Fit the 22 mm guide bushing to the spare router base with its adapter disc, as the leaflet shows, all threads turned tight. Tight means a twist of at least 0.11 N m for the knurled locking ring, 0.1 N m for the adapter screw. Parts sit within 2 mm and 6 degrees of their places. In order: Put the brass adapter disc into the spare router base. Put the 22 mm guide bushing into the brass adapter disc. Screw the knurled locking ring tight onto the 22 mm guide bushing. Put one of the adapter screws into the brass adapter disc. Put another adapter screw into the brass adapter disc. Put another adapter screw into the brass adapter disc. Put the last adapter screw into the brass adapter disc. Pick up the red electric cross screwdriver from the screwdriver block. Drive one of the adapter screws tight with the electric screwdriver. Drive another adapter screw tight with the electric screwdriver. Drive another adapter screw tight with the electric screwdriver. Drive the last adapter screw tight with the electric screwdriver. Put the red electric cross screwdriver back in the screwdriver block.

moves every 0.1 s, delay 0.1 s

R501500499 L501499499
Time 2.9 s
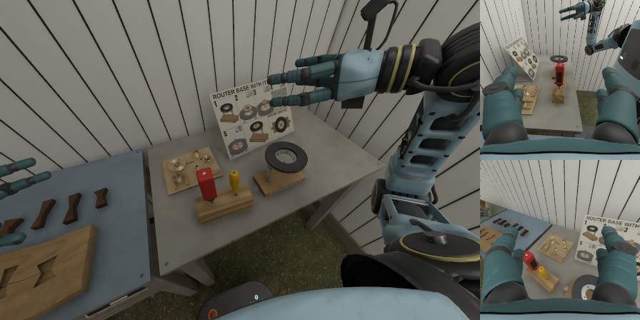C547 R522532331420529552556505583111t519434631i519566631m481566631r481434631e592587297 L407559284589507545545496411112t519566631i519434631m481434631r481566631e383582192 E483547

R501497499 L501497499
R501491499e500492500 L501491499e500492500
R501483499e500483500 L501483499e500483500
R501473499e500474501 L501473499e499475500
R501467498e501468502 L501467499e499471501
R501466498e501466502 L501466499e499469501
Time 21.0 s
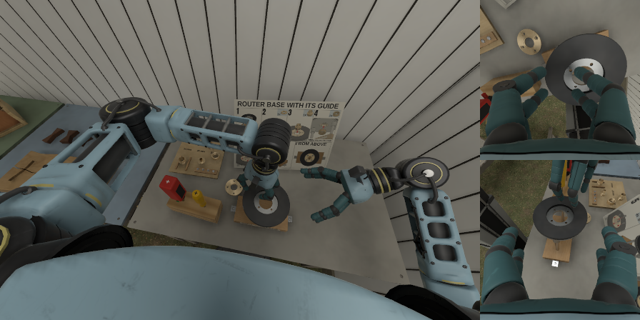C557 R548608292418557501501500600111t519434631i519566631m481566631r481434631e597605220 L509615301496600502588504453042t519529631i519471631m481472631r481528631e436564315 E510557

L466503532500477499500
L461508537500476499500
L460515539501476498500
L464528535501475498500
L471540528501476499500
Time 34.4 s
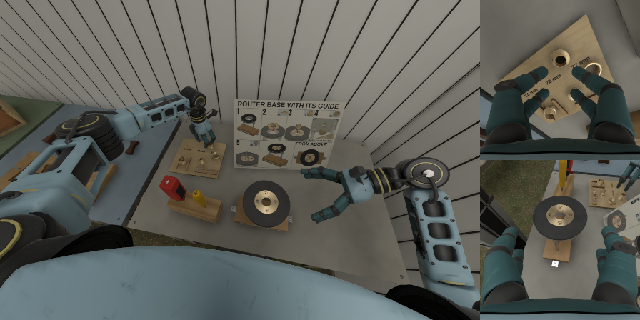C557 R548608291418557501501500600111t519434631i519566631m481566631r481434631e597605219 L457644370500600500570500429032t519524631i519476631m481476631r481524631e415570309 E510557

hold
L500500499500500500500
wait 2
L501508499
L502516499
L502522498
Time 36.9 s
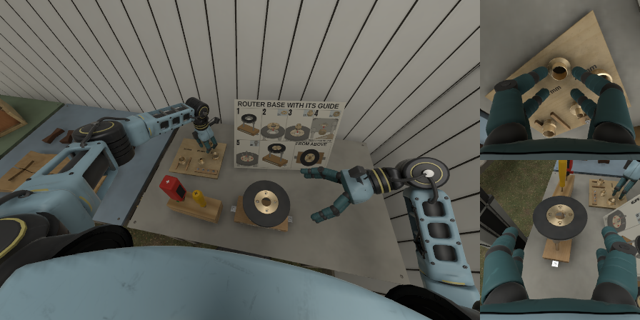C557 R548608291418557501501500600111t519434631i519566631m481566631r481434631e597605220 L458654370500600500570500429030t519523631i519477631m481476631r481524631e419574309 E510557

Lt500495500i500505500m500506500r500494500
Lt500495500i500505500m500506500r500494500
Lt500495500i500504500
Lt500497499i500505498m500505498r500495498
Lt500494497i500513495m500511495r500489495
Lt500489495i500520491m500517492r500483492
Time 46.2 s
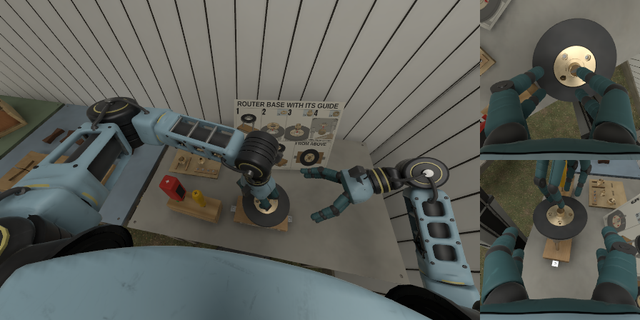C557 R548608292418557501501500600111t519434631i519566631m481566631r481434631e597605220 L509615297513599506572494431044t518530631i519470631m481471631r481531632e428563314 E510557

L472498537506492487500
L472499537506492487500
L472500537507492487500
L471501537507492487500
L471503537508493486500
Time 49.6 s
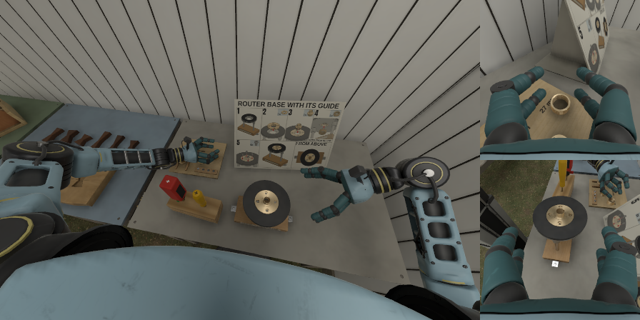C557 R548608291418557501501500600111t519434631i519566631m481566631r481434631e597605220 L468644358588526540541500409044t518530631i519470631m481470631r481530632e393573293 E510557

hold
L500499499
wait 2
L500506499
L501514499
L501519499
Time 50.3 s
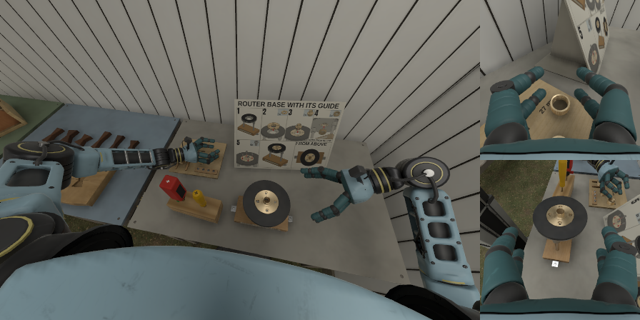C557 R548608292418557501501500600111t519434631i519566631m481566631r481434631e597605220 L468646358588526540541500409044t518530631i519470631m481470631r481530632e394574293 E510557

L501519499
L501516499
L500513499
hold
L500504499
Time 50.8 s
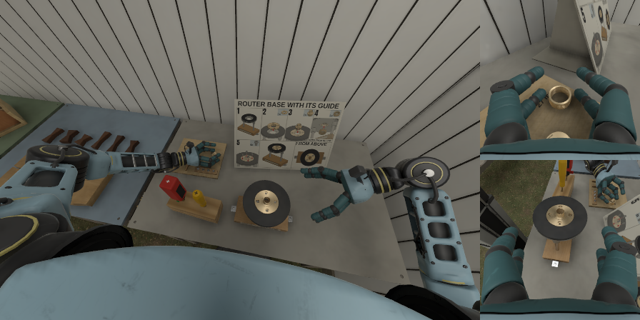C557 R548608291418557501501500600111t519434631i519566631m481566631r481434631e597605220 L469652358588526540541500409044t518530631i519470631m481470631r481530632e397578294 E510557

hold
hold
hold
Lt500494500i500506500m500505501r500493500
Lt500498500i500503499m500502500r500497499
Lt500495499i500508498m500507499r500492498
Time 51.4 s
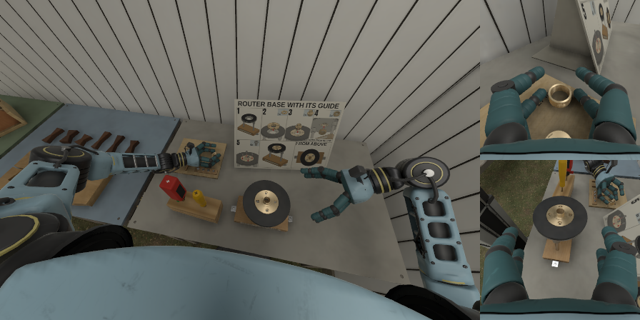C557 R548608291418557501501500600111t519434631i519566631m481566631r481434631e597605220 L469653358588526540541500409038t518527631i519473631m481473631r481527631e398578294 E510557

Lt500495500i500505500m500505500r500494500
hold
Lt500496500i500503501m500499500r500501500
Lt500498500i500501500m500501499r500498499
Lt500497499i500505499m500507498r500493498
Lt500494498i500509497m500513497r500487497
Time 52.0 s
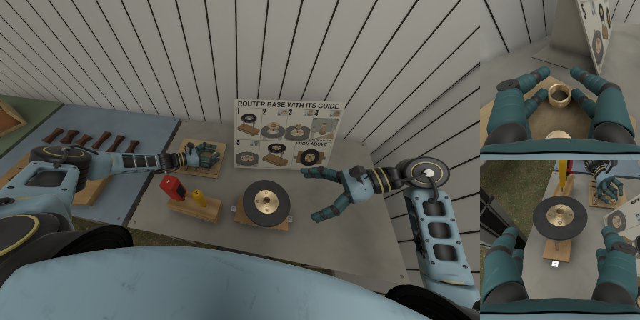C557 R548608291418557501501500600111t519434631i519566631m481566631r481434631e597605220 L469653358588526540541500409025t518521631i519479631m481474631r481525631e398578294 E510557

Lt500493498i500512496m500516496r500484496
hold
Lt500497499
hold
hold
hold
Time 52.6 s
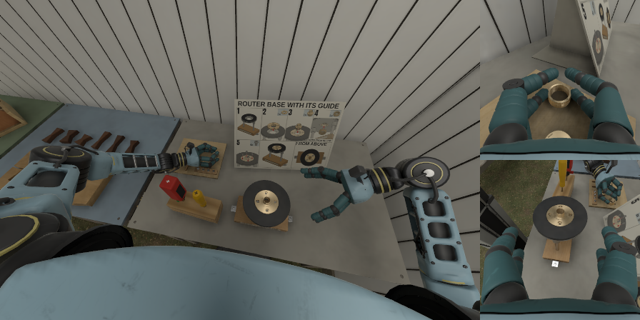C557 R548608291418557501501500600111t519434631i519566631m481566631r481434631e597605220 L469653358588526540541500409007t518514628i519491627m481475631r481523631e398578294 E510557

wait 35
L500499499
L500497499
L500494499
L500489499
L499482499
L494473501
L488466503
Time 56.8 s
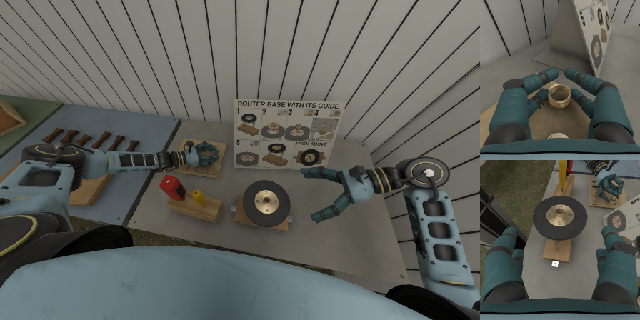C557 R548608291418557501501500600111t519434631i519566631m481566631r481434631e597605220 L468648358588526540541500409007t518514628i519491627m481475631r481523631e395575293 E510557

L477463507
L468464509
L463470509
L465477508
L475486505
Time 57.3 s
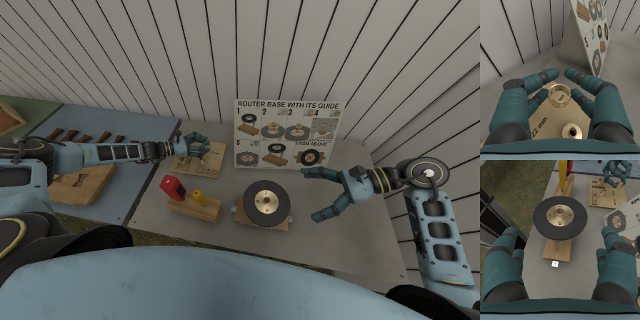C557 R548608291418557501501500600111t519434631i519566631m481566631r481434631e597605220 L457636362588526540541500409007t518514628i519491627m481475631r481523631e388566290 E510557

hold
L495497500
hold
hold
hold
B496500500
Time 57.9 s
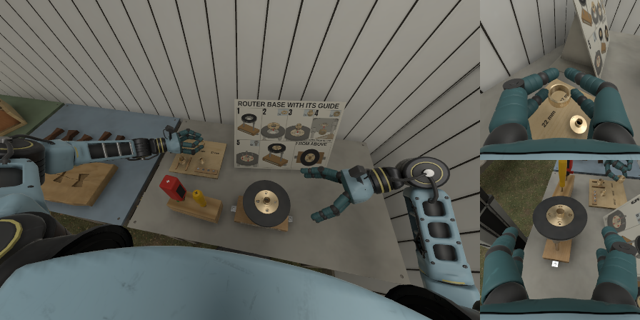C557 R548608291418557501501500600111t519434631i519566631m481566631r481434631e597605220 L454634363588526540541500409007t518514628i519491627m481475631r481523631e387565289 E510557

B484500500
B468500500
B454500500
B447500500
B449499500
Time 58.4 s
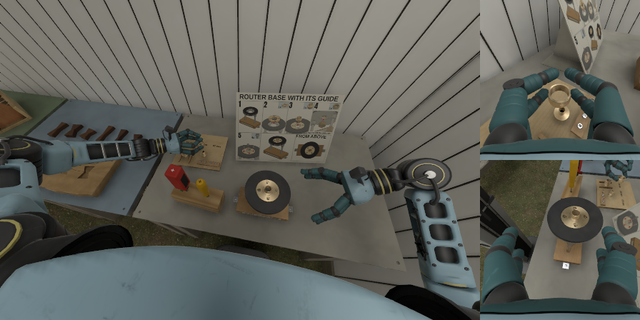C557 R548608290418557501500500600111t519434631i519566631m481566631r481434631e597605218 L454634361588526540541500409007t518514628i519491627m481475631r481523631e387565288 E510557

B459499500
B476500500
hold
hold
hold
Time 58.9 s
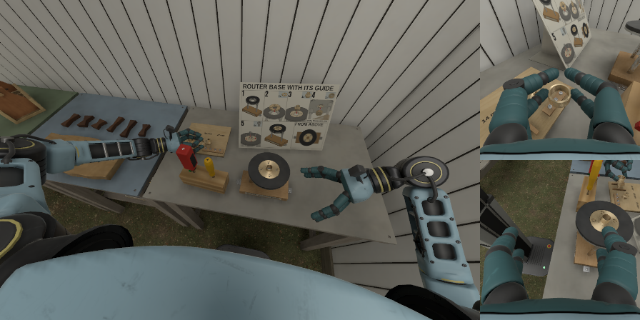C557 R548608292418557501501500600111t519434631i519566631m481566631r481434631e598605221 L454634363588526540541500409007t518514628i519491627m481475631r481523631e388566290 E510557

hold
hold
hold
hold
hold
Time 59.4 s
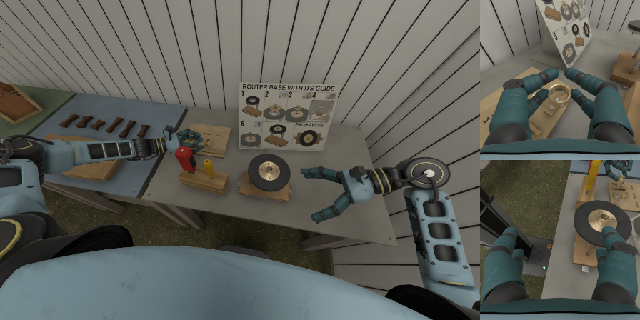C557 R548608292418557501501500600111t519434631i519566631m481566631r481434631e598605221 L454634363588526540541500409007t518514628i519491627m481475631r481523631e387565290 E510557

hold
hold
hold
R498499501501496496500t500504500i500496500m500496500r500504500 L491498493498499496500
R496498505503492492500t500512500i500488500m500488500r500512500e514490522 L481498488495498491500
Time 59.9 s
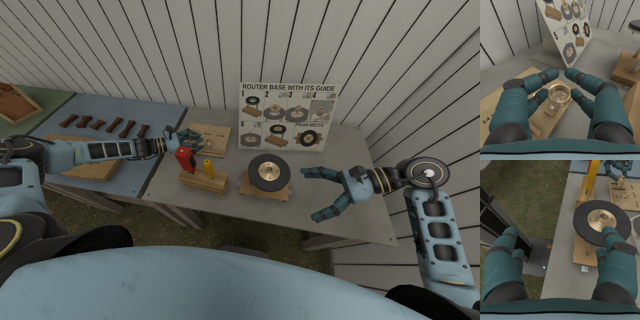C557 R548608292418558500500500600111t519435631i519565631m481565631r481435631e598605220 L453634362588526540541499409007t518514628i519491627m481475631r481523631e387565289 E510557

R493497510504489490500t500512500e520485531 L468498482491496485500
R491497513504488490500t500511500i500489500m500489500r500511500e518484535 L460498477488495480500
R489496515504488490500t500511500i500490500m500490500r500510500 L454496469486495476500
R488496517504489491500t500511500i500489500m500489500r500511500e507488540 L452495460484495473500
R487496517505490491500t500511500i500489500m500489500r500511500e506487539 L454494452482496471500
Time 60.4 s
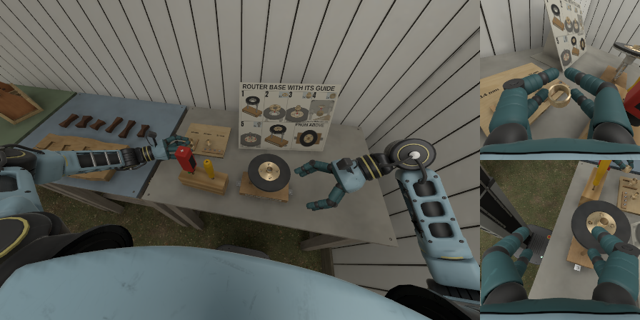C557 R545607297427568491484496599078t519454631i519548632m481548632r481452632e603600234 L439633353590509542543474414007t518514628i519491627m481475631r481523631e383567283 E510557

R487496518505490491500t500511500i500489500m500490500r500511500e503487538 L458494446480497471500
R487496518505491491500t500511500i500489500m500489500r500511500e502486537 L467496441478498470500
R487496518505491491500t500511500i500489500m500489500r500511500e501485536 L477497438476500470500
R488496518506492491500t500512500i500489500m500489500r500511500e498487535 L488499437473501470500
R488496518506492491500t500505499i500488499m500488499r500512499e497486534 L498501437471503470500
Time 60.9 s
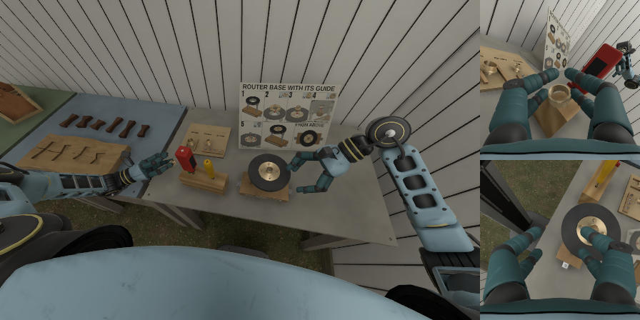C557 R540606304438577486470493595046t519471632i519533632m481533632r481467632e604594248 L426631331588487546528435429007t518514628i519491627m481475631r481523631e380568275 E510557

R488496518506492491500t500506499i500494499m500494499r500506499e496485533 L509502438469504471500
R487496517507491491500t500504500i500494500m500494500r500506500e494485532 L519504440467505472500
R487496517507492490500t500505499i500493498m500493498r500507498e493483532 L529505444466506474500
R487497517507492489500t500519493i500470488m500470488r500530488e493481531 L537506448466506475500
R487497517507492489500t500508498i500488497m500488497r500512497e493478530 L545507451468503476500e504516497
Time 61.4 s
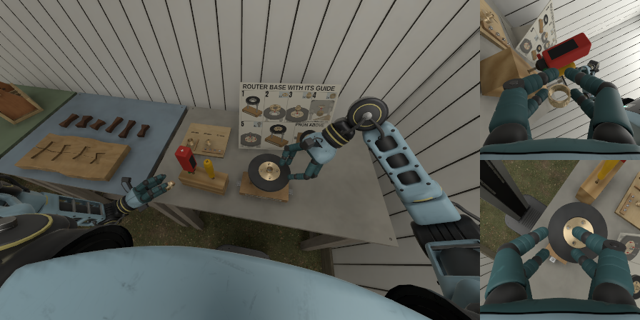C557 R535605311450586487458490590020t519481629i519518629m481518629r481482629e602588261 L433632309584477550495407465007t518514628i519491627m481475631r481523631e379570272 E510557

R487499518507492489500t500496502i500505502m500505502r500495502e493477529 L551507453469499477500e507522497
R487500518508492489500t500489504e489480528 L555507456470495477500e509528494
R488502517508492488500e488481527 L558506459471492478500
R488505516507492488500e486481526 L560506463470492478500
R489508515506492487500e486482524 L562506467470493478500
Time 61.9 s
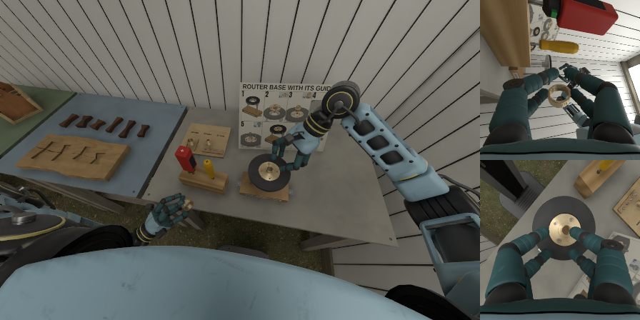C557 R530606319466594490447490584028t519477631i519522631m481522631r481478631e598580272 L453635293572475565465406502007t518514628i519491627m481475631r481523631e383581271 E510557

R490512512506492486500e486482522 L564506473470495477500
R492516509506491485500e487481520 L566505477470497476500
R495517505506490485500e490482516 L566504482471498475500
R497516501506489485500e491480515 L567503486471498473500
R499513499507487485500e492484512 L566501491472496472500
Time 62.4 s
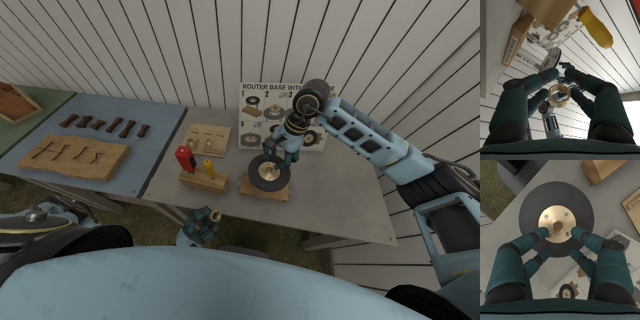C557 R527612323486599494435495576029t519477631i519523631m481523631r481477631e594573280 L478638285560482578436431533007t518514628i519491627m481475631r481523631e395597270 E510557

R499510498507487486500e493483511 L566500496472495471500
R500506498506490490500 L563499502473493470500
L561500508473491470500
L557500514473490470500
L553500520475489472500
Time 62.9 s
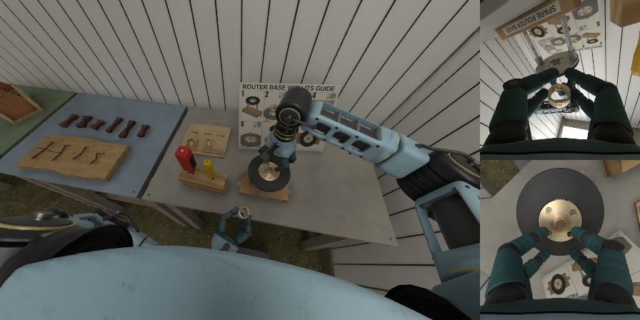C557 R527615323500600500426500568029t519477631i519523631m481523631r481477631e592569283 L502638286546490588413477543007t518514628i519491627m481475631r481523631e414611267 E510557

L545500534482492480500
L537500548489495488500
L529500557
L524500559e517496525
L520500553
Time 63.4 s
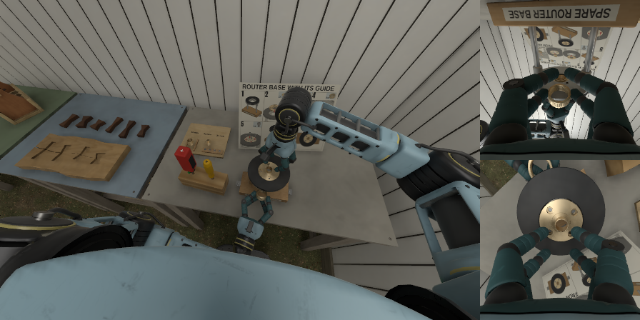C557 R527615323500600500426500567029t519477631i519523631m481523631r481477631e591569283 L517639303538497593407501538007t518514628i519491627m481475631r481523631e427614269 E510557

L517499545
L513499535
L509499525
L505499515
hold
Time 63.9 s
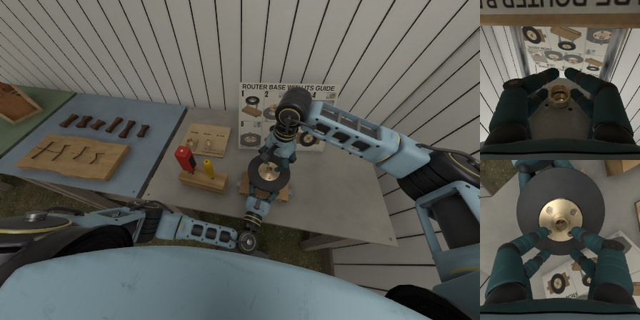C557 R527614323499600500426499568029t519477631i519523631m481523631r481477631e591569282 L523639317538498592408500538007t518514628i519491627m481475631r481523631e431613275 E510557

hold
L499499500
hold
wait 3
R499506500 L500500500501500500500
R499511500500500499500 L500500501502500500500
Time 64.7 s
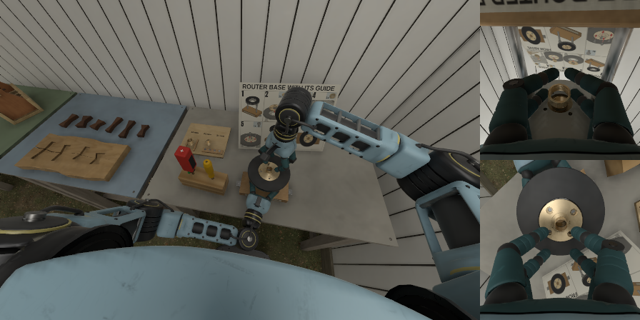C557 R527615323499600500426499568029t519477631i519523631m481523631r481477631e591569282 L523639318538498592408500538007t518514628i519491627m481475631r481523631e431613275 E510557

R499516500
R499516500 L499499501
R500514500
R500510499
R500506499
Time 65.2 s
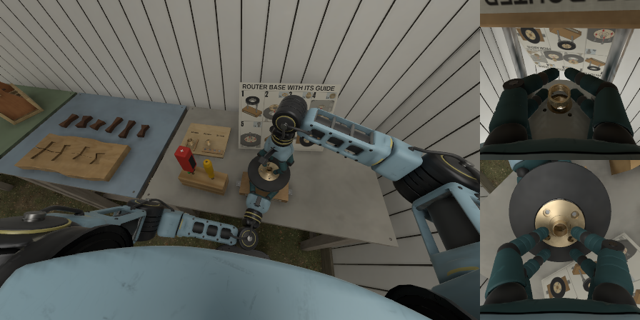C557 R527621323500600500426500567029t519477631i519523631m481523631r481477631e591571282 L523639318538496592408500538007t518514628i519491627m481475631r481523631e431612275 E510557

hold
L500500499
hold
hold
Rt500506500i500494500m500494500r500506500 Li500501500m500516495r500484495
Rt500501500i500498500m500498500r500502500 Lt500499500i500502500m500517495r500483495
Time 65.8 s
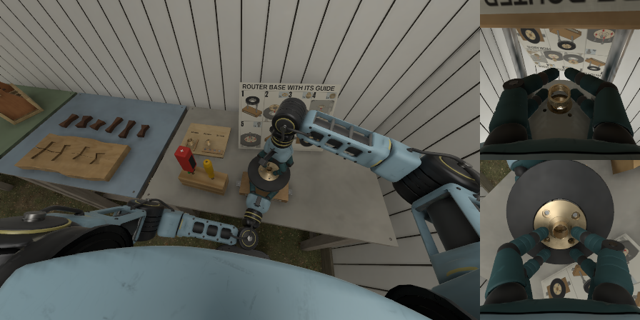C557 R527621323500600500426500568027t519478631i519522631m481522631r481478631e591571282 L523639318538496592408499538006t518514628i519491627m481475631r481523631e431612275 E510557

Rt500505499i500492498m500492498r500508498 Lt500499499i500502499r500483494
Rt500505500i500495500m500495500r500505500
Rt500504500 Lm500518495
Rt500498501i500502501m500497501r500503501
Rt500501499i500498499m500499500r500501500
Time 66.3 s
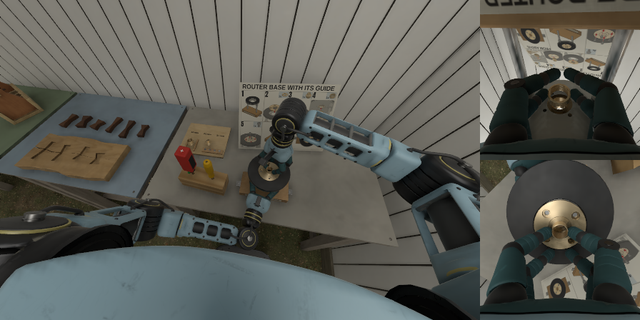C557 R527621323500600500426500568020t519482631i519518631m481515631r481485631e591571282 L523639318538496592408499538003t518512627i519493626m481475631r481523631e431613275 E510557

Rt500506498i500492497m500494498r500506498
Rt500511497i500485495m500488495r500512495
Rt500512496i500483493m500486494r500514494
hold
Ri500482493 L499498499
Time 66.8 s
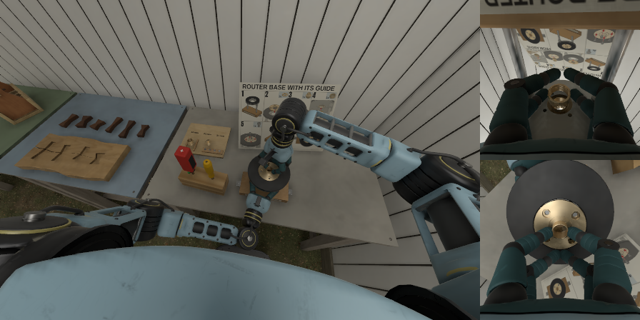C557 R527621323500600500426500568016t519484631i519517631m481506628r481494628e591571282 L523639318538496592408499538003t518512627i519493626m481475631r481523631e431613275 E510557

L500497499501500499500
L500496500502500499500
L500495500503500499500
L500495500503500499500
L500495500503500498500
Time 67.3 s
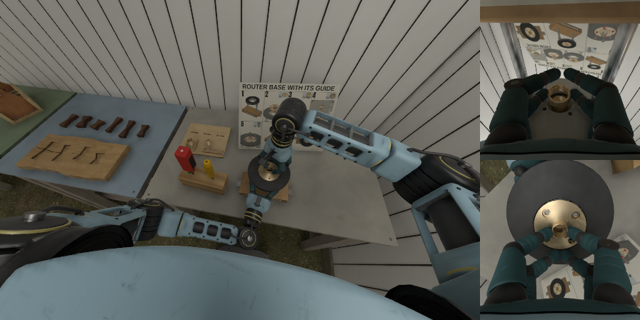C557 R527621323500600500426500568016t519484631i519516631m481506628r481494628e591571282 L523637319538494592408499538003t518512627i519493626m481475631r481523631e431612276 E510557

L500496500503500498500
R499500499500502500500 L499496499503500499500
R501500497500511500500 L499497499503500499500
R502500496500524500500
R503500493500542500500 L500498499
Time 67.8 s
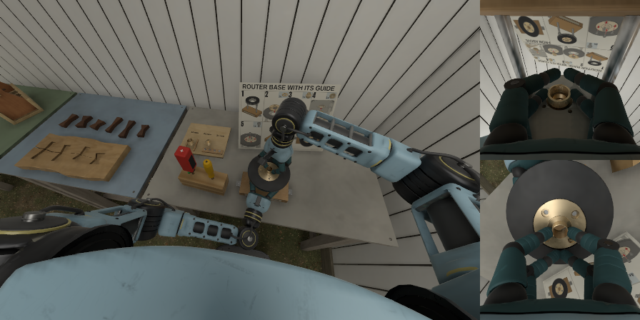C557 R527621323500600500433500574016t519484631i519516631m481506628r481494628e591571282 L523636319538490592408500538003t518512627i519493626m481475631r481523631e432612276 E510557

R504500490500558500500
R503500488500568500500
R501500487500573500500
R499500488500575500500
R496500488500575500500
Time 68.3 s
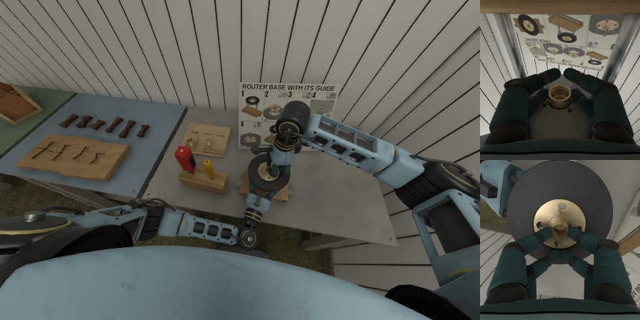C557 R528621319500600500512500599016t518484631i519516631m481506628r481494628e593575279 L523636319538489592408500538003t518512627i519493626m481476631r481524631e432612276 E510557

R494500489500575500500
R492500490500575500500e496508499
R490500491500575500500e494507500
R489500493500576500500e494500504
R488500496500575500500e493501504
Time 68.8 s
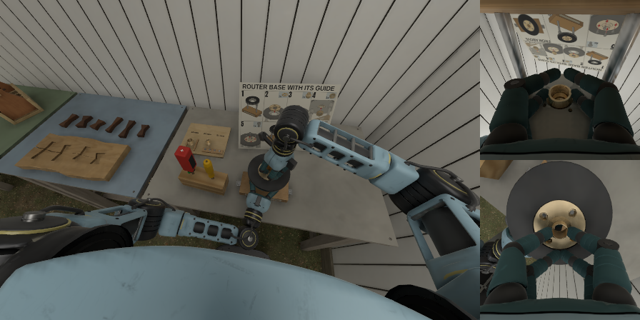C557 R526621315500600500590500543016t518484631i519516631m481506628r481494628e591578279 L523636319538489592408500538003t518512627i519493626m481476631r481524631e432612276 E510557

R488500498500575500500e491501505
R488500501500575500500e491498507
R488500503500576500500
R489500505500576500500
R491500507500576500500e490499506
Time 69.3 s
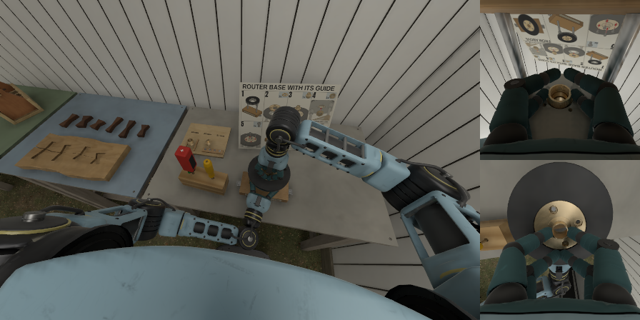C557 R521621316500600500584500446016t518484631i519516631m481506628r481494628e588578281 L523636319538489592408500538003t518512627i519493626m481476631r481524631e432612276 E510557

R493500509500575500500e491500505
R495500510500575500500e492499505
R497500510500575500500e494497505
R500500511500575500500e495499503
R502500511500575500500
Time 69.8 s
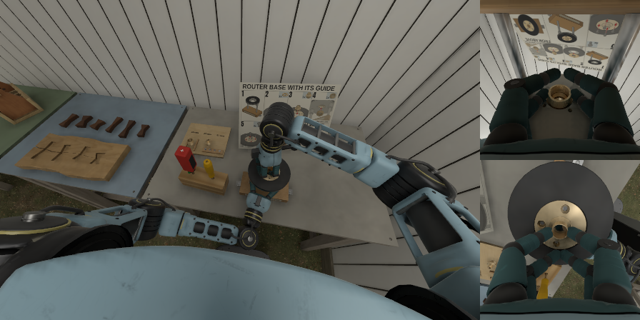C557 R519621320500600500499500400016t518484631i519516631m481506628r481494628e585578283 L523636319538489592408500538003t518512627i519493626m481476631r481523631e432612276 E510557

R505500510500576500500e498499501
R507500509500576500500e501499500
R509500507500575500500
R510500505500575500500
R511500503500574500500
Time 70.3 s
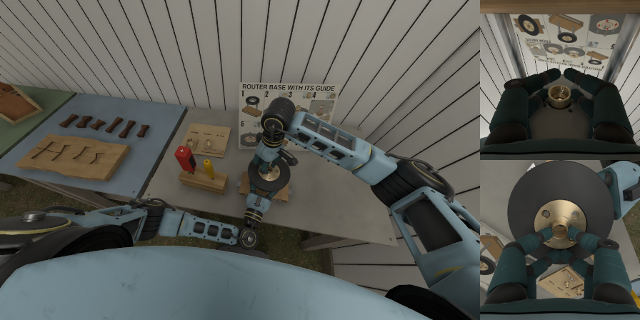C557 R521621324500600500415500448016t518484631i519516631m481506628r481494628e584578282 L523636319538489592408500538003t518512627i519493626m481476631r481523631e432612276 E510557

R510500502500568500500
R509500500500557500500
R506500499500539500500
hold
hold
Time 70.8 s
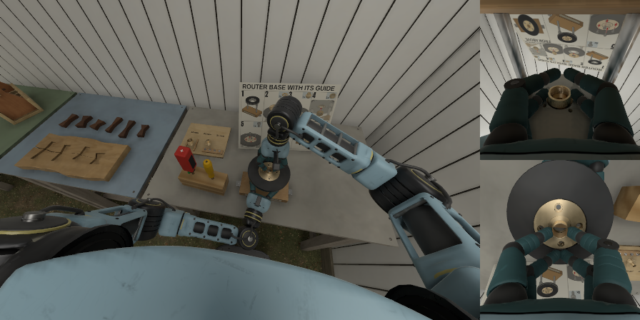C557 R524621324500600500401500516016t518484630i519516631m481506628r481494628e585582280 L523636319538489592408500538003t518512627i519493626m481476631r481523631e432612276 E510557

Rt500507498i499488496m500498500r500502500
Rt500504499i499492498m500502501r500498501
Ri499492498
Rt500504499i499494498
Rt500501500i500497499m500499500r500501500
Rt500499500i500501500m500500499r500500499
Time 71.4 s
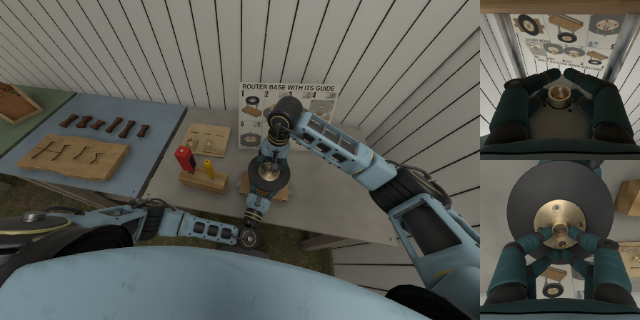C557 R524621324500600500402500518017t518483631i519517631m481508629r481492629e585582280 L523636319538489592408500538003t518512627i519493626m481476631r481523631e432612276 E510557

Rt500497500i500503500m500502500r500498500
Rt500495500i500505500m500505500r500495500
Rt500493500i500507500m500511502r500488502
Rt500496500i500503500m500512502r500488502
Rm500510502r500490502
